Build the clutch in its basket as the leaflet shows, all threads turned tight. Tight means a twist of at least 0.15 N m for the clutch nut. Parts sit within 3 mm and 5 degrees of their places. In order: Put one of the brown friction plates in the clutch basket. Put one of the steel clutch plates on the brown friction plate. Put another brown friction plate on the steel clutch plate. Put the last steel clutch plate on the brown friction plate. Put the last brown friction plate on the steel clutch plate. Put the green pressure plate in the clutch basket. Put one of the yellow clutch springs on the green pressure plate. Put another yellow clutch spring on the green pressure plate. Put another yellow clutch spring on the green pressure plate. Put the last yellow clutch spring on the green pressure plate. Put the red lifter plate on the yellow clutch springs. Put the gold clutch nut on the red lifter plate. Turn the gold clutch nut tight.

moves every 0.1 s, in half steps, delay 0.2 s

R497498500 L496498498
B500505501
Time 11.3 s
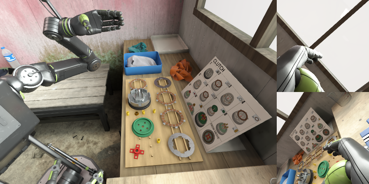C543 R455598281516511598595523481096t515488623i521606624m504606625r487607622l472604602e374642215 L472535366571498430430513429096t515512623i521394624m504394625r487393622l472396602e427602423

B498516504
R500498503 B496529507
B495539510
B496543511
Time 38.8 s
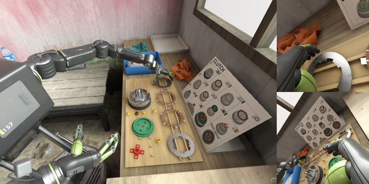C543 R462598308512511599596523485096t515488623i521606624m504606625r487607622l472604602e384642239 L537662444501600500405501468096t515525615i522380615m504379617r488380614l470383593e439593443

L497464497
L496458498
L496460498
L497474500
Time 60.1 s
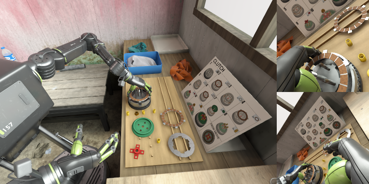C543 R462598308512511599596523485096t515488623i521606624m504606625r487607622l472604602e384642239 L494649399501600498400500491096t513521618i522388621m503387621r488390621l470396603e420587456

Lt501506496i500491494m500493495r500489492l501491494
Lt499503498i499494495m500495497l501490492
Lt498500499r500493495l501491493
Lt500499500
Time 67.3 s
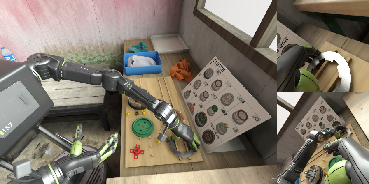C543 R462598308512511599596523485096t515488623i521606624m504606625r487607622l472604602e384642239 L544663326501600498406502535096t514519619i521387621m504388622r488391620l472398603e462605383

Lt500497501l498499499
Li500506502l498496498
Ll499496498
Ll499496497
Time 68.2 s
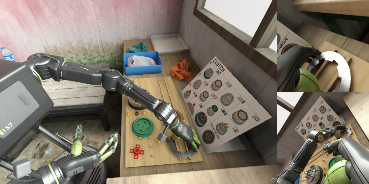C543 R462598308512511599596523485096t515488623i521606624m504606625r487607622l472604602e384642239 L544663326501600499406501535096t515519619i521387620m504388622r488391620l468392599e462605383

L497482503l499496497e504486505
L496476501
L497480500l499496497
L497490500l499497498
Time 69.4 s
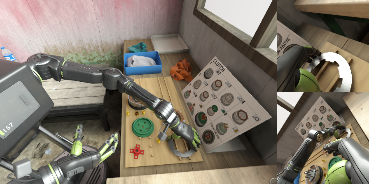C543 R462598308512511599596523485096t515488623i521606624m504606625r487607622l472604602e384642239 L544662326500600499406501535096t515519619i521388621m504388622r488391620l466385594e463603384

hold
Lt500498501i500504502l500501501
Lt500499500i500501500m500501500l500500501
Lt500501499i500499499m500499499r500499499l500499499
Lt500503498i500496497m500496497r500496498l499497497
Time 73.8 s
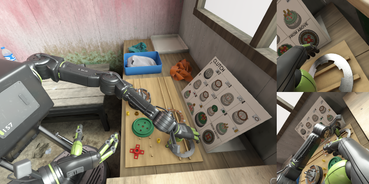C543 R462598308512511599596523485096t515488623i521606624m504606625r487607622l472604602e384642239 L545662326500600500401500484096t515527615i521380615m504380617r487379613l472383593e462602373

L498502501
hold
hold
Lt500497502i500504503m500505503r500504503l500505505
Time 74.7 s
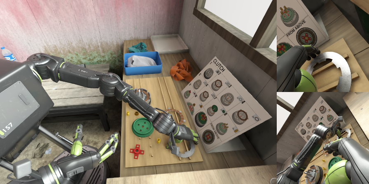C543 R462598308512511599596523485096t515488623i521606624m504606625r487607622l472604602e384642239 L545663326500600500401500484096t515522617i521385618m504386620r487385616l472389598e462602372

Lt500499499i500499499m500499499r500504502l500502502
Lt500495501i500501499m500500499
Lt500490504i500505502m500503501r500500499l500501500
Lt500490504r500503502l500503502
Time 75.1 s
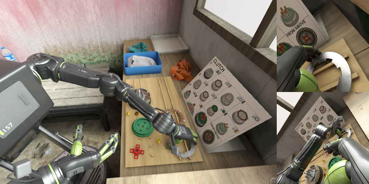C543 R462598308512511599596523485096t515488623i521606624m504606625r487607622l472604602e384642239 L545663326500600500401500484096t515522617i521387620m504387621r488389619l472391599e462602372

Lm500504502
L497502500
L497508500i499507503m500506502r500503501l500501500
L496508501i499508503
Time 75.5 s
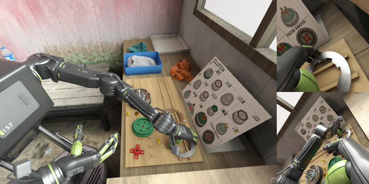C543 R462598308512511599596523485096t515488623i521606624m504606625r487607622l472604602e384642239 L545663326500600500401500484096t515518620i521387620m504387622r488391621l472395602e462602372

Li499509504
hold
Lt499496501i500507503m500505501r501501500
Ll499498499
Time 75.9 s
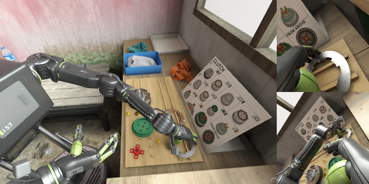C543 R462598308512511599596523485096t515488623i521606624m504606625r487607622l472604602e384642239 L545664326501600500401501484096t515517620i521386620m504387622r488392620l473399604e462603372

Lt499497501i500504502m500503501l498499499
Lr500501501l497499499
hold
Lr500502501l499498499
Ll500498499
Lm500502501
Ll499498499
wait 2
L497500503
L497492503
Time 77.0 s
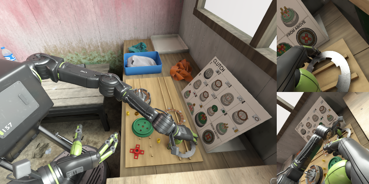C543 R462598308512511599596523485096t515488623i521606624m504606625r487607622l472604602e384642239 L545664326501600500401501484096t515518620i521385620m504387622r487392621l470399604e462603372

L497484503l500498499
L497478503
L496480501
Li500503501l500498499
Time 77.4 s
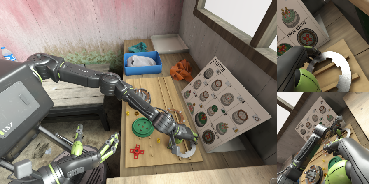C543 R462598308512511599596523485096t515488623i521606624m504606625r487607622l472604602e384642239 L545661326500600500401500484096t515518620i521386620m504386622r487392621l470398604e462601373

hold
Ll499498499
L498498501
L498504501
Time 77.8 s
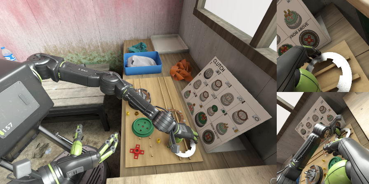C543 R462598308512511599596523485096t515488623i521606624m504606625r487607622l472604602e384642239 L544660326500600500401500484096t515517620i521386620m504386622r487392621l470396603e462601373

L497512500
L497508500
hold
hold
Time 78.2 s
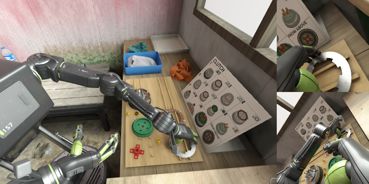C543 R462598308512511599596523485096t515488623i521606624m504606625r487607622l472604602e384642239 L545663326500600500401500484096t515517620i521386620m504386622r487392621l469395602e462602372

L497498503t499498501i500502501m500502501l500499499
Lt500499500i500501500m500501500r500501500
Lt500501499i500499499m500499499r500499499
Lt500503498i500497498m500497498r500496498
Lt501505497i500495496m500495496r500495497l500495497
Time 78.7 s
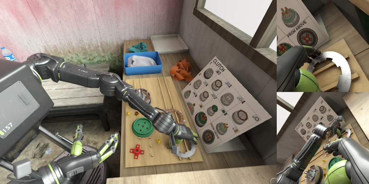C543 R462598308512511599596523485096t515488623i521606624m504606625r487607622l472604602e384642239 L545663326500600500401500484096t515518620i521386620m504386623r487392621l470397603e462602373

Lt502509495i500494495m500493494r500488492l500486489
Lt501506497i500496497m500495496r500492494l501486489
Lt498503498i500498499m500498498r500493495
L497494500l501496497
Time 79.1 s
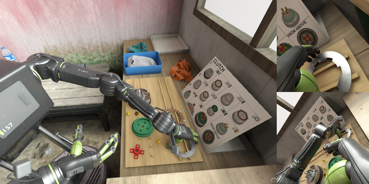C543 R462598308512511599596523485096t515488623i521606624m504606625r487607622l472604602e384642239 L545663326500600500401500484096t517526615i521380615m504379617r487381614l471388597e462602373

L497480500t499500500i500501501l500497497
L497464500i500501500
L497458503i500501500
L497462503
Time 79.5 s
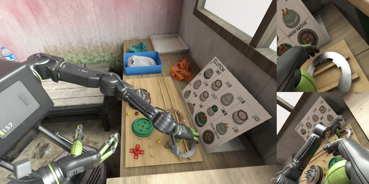C543 R462598308512511599596523485096t515488623i521606624m504606625r487607622l472604602e384642239 L545660326500600500401500484096t515526615i521380615m504379617r487379613l472384593e462601373

L498474501
hold
hold
hold
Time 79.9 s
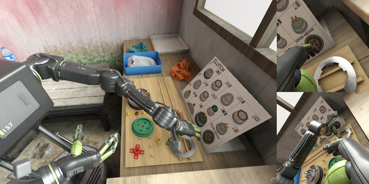C543 R462598308512511599596523485096t515488623i521606624m504606625r487607622l472604602e384642239 L545654326500600500401500484096t515527615i521380615m504379617r487379612l471383592e463598375

L499514498
L502530499498498501500
L500534500
L498530501
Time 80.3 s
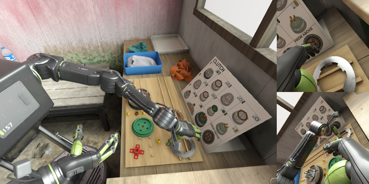C543 R462598308512511599596523485096t515488623i521606624m504606625r487607622l472604602e384642239 L545657326500600500401500483096t515527615i521380615m504379617r487379612l471383592e462600372

L498522501
L497516503
hold
L497500500
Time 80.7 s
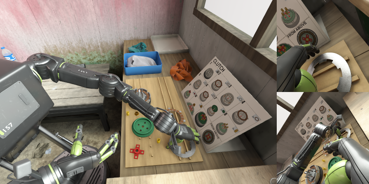C543 R462598308512511599596523485096t515488623i521606624m504606625r487607622l472604602e384642239 L545663326499600500401499483096t515527615i521380615m504379617r487379612l471383592e461603370

hold
hold
Lt500497501i500504503m500506503r501504503l500503503
Lt500494503m500506504
Li500505504r500505503l500504503
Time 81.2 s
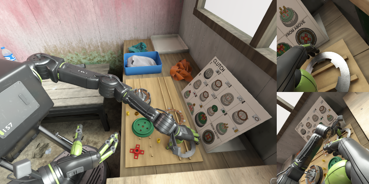C543 R462598308512511599596523485096t515488623i521606624m504606625r487607622l472604602e384642239 L545664326500600500401500483096t515527615i521380615m504379617r487379612l471383592e461603370

Li500505503m500504503r500505503l500505504
Li500505503m500503502r500505503
Li500502500m500501500r500506504l500505504
Li500502501r500505503l501505504
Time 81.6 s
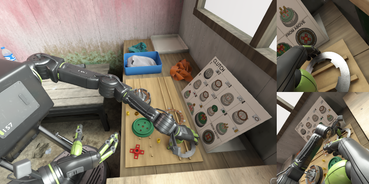C543 R462598308512511599596523485096t515488623i521606624m504606625r487607622l472604602e384642239 L545663326500600500401500483096t515521618i521386620m504386621r488386617l471389597e461603370

Lt500495501i500504501m500502500
Lt500493502i500505502r500502501
hold
L497498503t500493502i500507503m500504501r500502502l500502501
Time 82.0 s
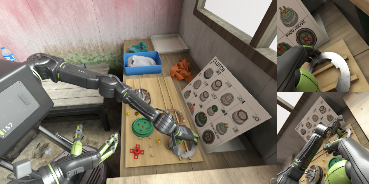C543 R462598308512511599596523485096t515488623i521606624m504606625r487607622l472604602e384642239 L545663326500600500401500483096t515520618i521387620m504387621r488391620l472394601e461603370

L497502503t499494502i499508503
L497506503t499495502m500504502r500502501
L496508501i499509504r500504501
hold
L497508503
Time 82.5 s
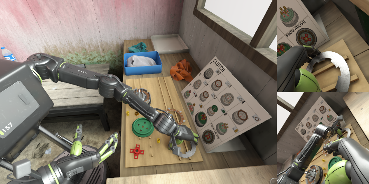C543 R462598308512511599596523485096t515488623i521606624m504606625r487607622l472604602e384642239 L545663326501600500401500483096t516518619i521387620m504387622r487391621l472396602e461603370

hold
Lt499496501i500507503r501502500l499498499
Li500504501m500501500l497496498
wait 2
Li500505502l499499499
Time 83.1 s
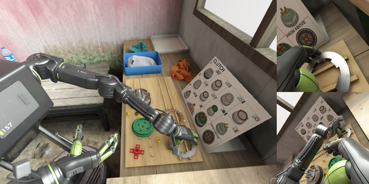C543 R462598308512511599596523485096t515488623i521606624m504606625r487607622l472604602e384642239 L545664326501600500401501483096t516518619i521386620m504388621r487392621l469392600e461603370

Ll499499499
hold
Ll499498499
hold
hold
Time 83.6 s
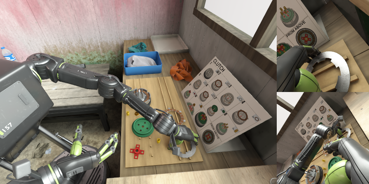C543 R462598308512511599596523485096t515488623i521606624m504606625r487607622l472604602e384642239 L545664326501600500401501483096t516518619i521386620m504388621r487392621l469394601e461603370

L497500503
L497492503
L497484503l500498499
L496476501e505484509
